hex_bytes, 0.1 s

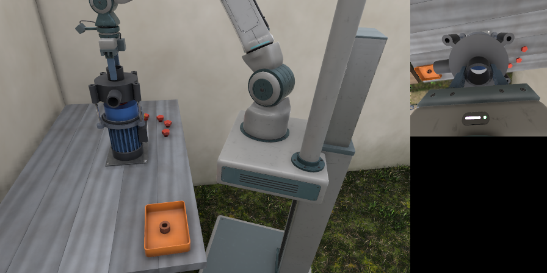R -304 303 901, 0 100 0, -10 0 99, 56. Base. Camera 1401, 1 52 85, 100 -2 0

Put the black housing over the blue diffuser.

80180081F800800800943800800800
